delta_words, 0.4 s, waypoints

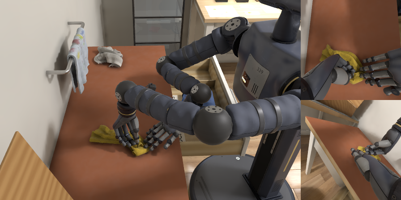R 83 811 734, -7 100 -4, -88 -8 -46, 30, tips 55 104 74, 27 144 97, 4 155 101, -18 145 97, -40 123 85. L -48 765 703, 34 84 -42, 52 -54 -66, 0, tips 14 -47 121, 22 -56 127, 4 -49 123, -13 -55 122, -29 -57 110. Base. Camera 1550, 0 63 77, 100 0 0

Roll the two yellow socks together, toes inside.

R down 1 tipright 1 close 2t500500500i500500500m500495505l500500500 L left 6 up 2 away 5 tipaway 5 tipleft 4 open 28t501522503i499488499m500482502r501488500l501487499
